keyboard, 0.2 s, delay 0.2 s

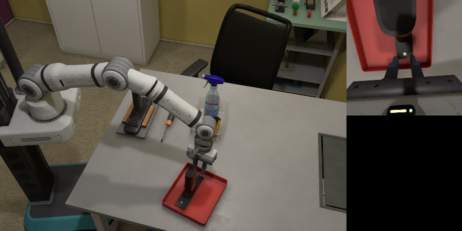R 89 1140 788, -9 98 -16, -87 0 49, 26. Base. Camera 1199, -1 72 69, 100 1 0

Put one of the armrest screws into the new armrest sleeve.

> a3 f22 s4
